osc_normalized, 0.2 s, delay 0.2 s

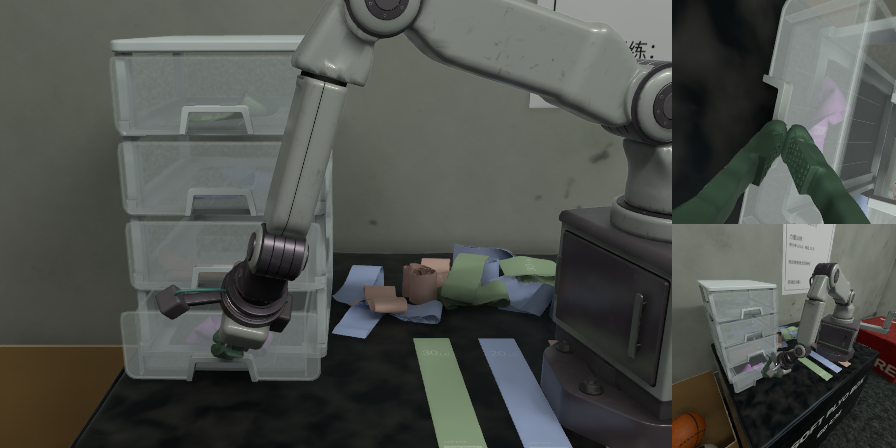R 466 -157 664, 19 -66 -73, -26 -75 61, 0. Camera 521 572 1027, -24 -93 -29, -97 25 0

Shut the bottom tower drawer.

[-0.027, -0.085, 0.000, 0.000, 0.000, 0.000, 0.99]
